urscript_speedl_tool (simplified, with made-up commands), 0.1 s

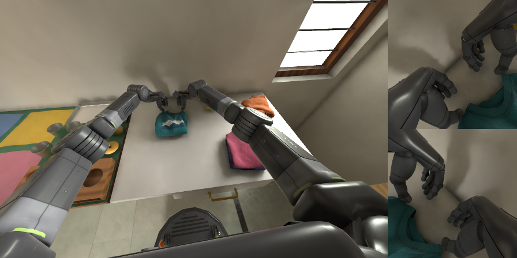R -76 520 614, -18 98 2, -47 -10 88, 30, tips 15 25 124, 21 69 126, 4 69 125, -13 70 121, -28 72 109. L -176 520 602, 17 98 7, -21 10 -97, 30, tips 15 -24 125, 21 -69 125, 4 -69 125, -12 -70 122, -28 -72 109. Base. Head -8 48. Camera 1380, 0 77 64, 100 -1 0

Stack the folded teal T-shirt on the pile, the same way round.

right: speedl(in_tool([0.001, 0.008, -0.020, -0.09, -0.01, -0.06]), a=5)
right: rq_move(177)
right: set_thumb([0.000, 0.000, 0.000])
right: set_index([0.000, 0.000, 0.000])
right: set_middle([0.000, 0.000, 0.000])
right: set_ring([0.000, 0.000, 0.000])
right: set_little([0.000, 0.000, 0.000])
left: speedl(in_tool([-0.007, -0.017, -0.015, 0.10, 0.01, 0.06]), a=5)
left: rq_move(175)
left: set_thumb([0.000, 0.000, 0.000])
left: set_index([0.000, 0.000, 0.000])
left: set_middle([0.000, 0.000, 0.000])
left: set_ring([0.000, 0.000, 0.000])
left: set_little([0.000, 0.000, 0.000])
set_base([0.000, 0.000, 0.00])
set_head([0.00, 0.00])
